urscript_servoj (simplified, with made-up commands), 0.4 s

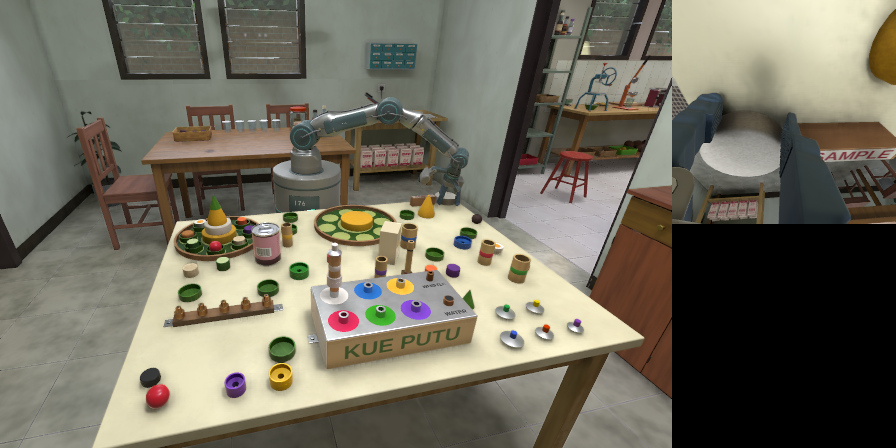R joints -80 66 60 14 65 -107, 97 671 21, -26 -14 -96, 1 -99 14, 71. Torso joints 269. Base. Camera 1707 194 694, -89 -2 -45, -3 100 1
servoj([-1.3886, 1.1493, 1.0474, 0.2505, 1.1426, -1.8748])
rq_move(54)
set_torso([0.269])
set_base([0.000, 0.000, 0.0000])

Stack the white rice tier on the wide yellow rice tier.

servoj([-1.4073, 1.1444, 1.0601, 0.2607, 1.1398, -1.8804])
rq_move(56)
set_base([0.000, 0.000, 0.0002])
